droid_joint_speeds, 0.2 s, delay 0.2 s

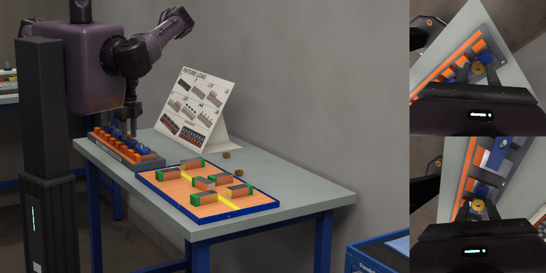R joints 108 -14 -118 99 -56 12 -76, 323 112 65, 0 0 -100, 99 15 0, 39. L joints 99 73 -115 115 -74 -5 70, 392 334 65, 0 0 -100, 88 48 0, 39. Torso joints 789. Base. Camera -1169 -1711 744, 69 66 -28, 69 -72 0

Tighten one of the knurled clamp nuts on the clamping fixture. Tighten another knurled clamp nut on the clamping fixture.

[-0.01, -0.02, -0.03, -0.02, 0.03, 0.00, -2.18, 0.65, -0.11, 0.01, 0.09, 0.00, 0.00, -0.04, 2.18, 0.65, 0.013, 0.000, 0.000, 0.00]
